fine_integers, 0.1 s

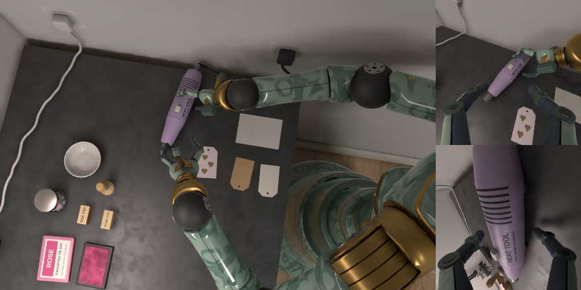R 493 209 35, 51 50 -70, -62 -35 -70, 53, tips 0 -32 96, 0 31 97. L 398 287 140, 76 -31 -57, -38 -92 0, 44, tips 0 28 96, 0 -27 97. Camera 224 310 954, 15 -10 -98, -58 -81 -1
49267,20879,3522,-20918,11135,-3033,5262,0,-3242,9640,0,3110,9683,39845,28663,14004,25852,-5137,13487,4352,0,2753,9637,0,-2689,9673

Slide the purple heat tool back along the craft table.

49477,20879,3352,-20926,11144,-3037,5290,0,-3225,9641,0,3140,9682,39835,28666,13999,25852,-5136,13487,4395,0,2768,9637,0,-2718,9675
